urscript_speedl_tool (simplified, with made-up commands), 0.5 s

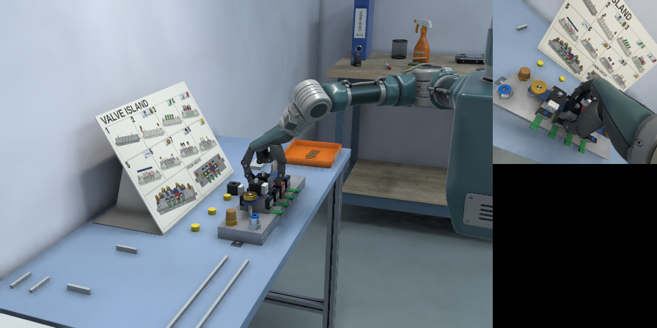R 39 463 1176, 0 100 0, -93 0 36, 51, tips 15 14 124, 24 80 125, 6 80 125, -10 40 62, -22 40 56. Base. Camera 556, 0 34 94, 100 1 0

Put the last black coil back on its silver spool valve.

speedl(in_tool([-0.035, 0.042, -0.101, 0.00, 0.00, 0.00]), a=5)
rq_move(118)
set_thumb([0.000, 0.000, 0.000])
set_index([0.000, 0.000, 0.000])
set_middle([0.000, 0.000, 0.000])
set_ring([0.000, 0.000, 0.003])
set_little([-0.001, -0.001, 0.004])
set_base([0.000, 0.000, 0.000])
